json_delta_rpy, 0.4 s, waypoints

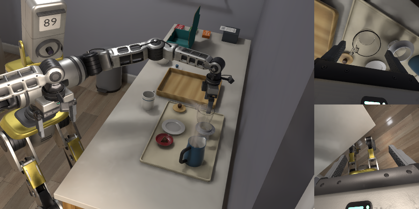R 317 -127 272, 0 0 -100, 0 -100 0, 110. L 465 578 112, 0 0 -100, 64 -77 0, 104. Base. Camera 1074 -564 1005, -50 63 -59, 73 68 10

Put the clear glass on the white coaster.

{"left": {"position": {"x": -0.3, "y": -0.9, "z": -45.9}}, "base": {"forward": -0.1, "left": -0.1, "turn_left": 0.0}}
